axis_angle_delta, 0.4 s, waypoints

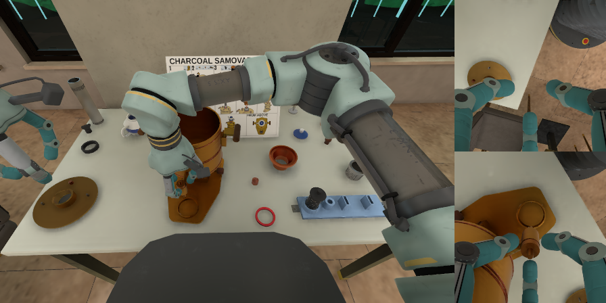R 388 111 148, 2 -1 -100, -38 92 -1, 30, tips 0 -23 147, 20 11 147, -21 12 147. L 315 310 308, 0 0 -100, -64 -76 0, 42, tips 0 29 146, 25 -14 146, -25 -15 146. Base. Camera 104 1 570, 67 -1 -74, -2 -100 0

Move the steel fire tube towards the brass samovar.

right position: -0.3 -0.8 3.3; gripper: 3.1; thumb: 0.0 0.0 0.0; index: 0.0 0.0 0.0; middle: 0.0 0.0 0.0
left position: 0.0 0.0 0.0; rotation: 0.94 -0.34 -0.03 0.1; gripper: 4.1; thumb: 0.0 0.0 0.0; index: 0.0 0.0 0.0; middle: 0.0 0.0 0.0
base: 0.0 0.0 0.0
